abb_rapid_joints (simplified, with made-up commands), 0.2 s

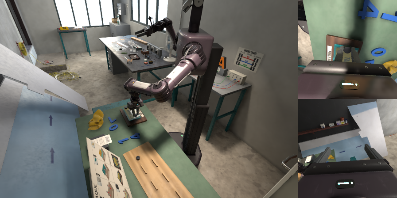R joints -12 59 61 144 -73 -9 -73, 451 -312 588, 93 23 -29, 23 -97 -2, 110. L joints 56 41 -81 91 -75 -25 77, 437 182 104, 0 0 -100, 84 54 0, 24. Torso joints 888. Base. Camera 334 1091 878, 0 -82 -57, -100 -2 2
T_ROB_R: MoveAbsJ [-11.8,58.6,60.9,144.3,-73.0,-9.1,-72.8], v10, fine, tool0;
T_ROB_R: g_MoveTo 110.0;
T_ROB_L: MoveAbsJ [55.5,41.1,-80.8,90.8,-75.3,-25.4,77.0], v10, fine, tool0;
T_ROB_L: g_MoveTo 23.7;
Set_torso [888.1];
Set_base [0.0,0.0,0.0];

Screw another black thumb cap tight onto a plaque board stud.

T_ROB_R: MoveAbsJ [-11.7,58.6,60.9,144.3,-73.0,-9.0,-72.8], v10, fine, tool0;
T_ROB_L: MoveAbsJ [57.9,35.3,-85.8,89.5,-74.1,-25.4,86.9], v300, fine, tool0;
T_ROB_L: g_MoveTo 14.5;
Set_base [0.0,-0.1,0.0];
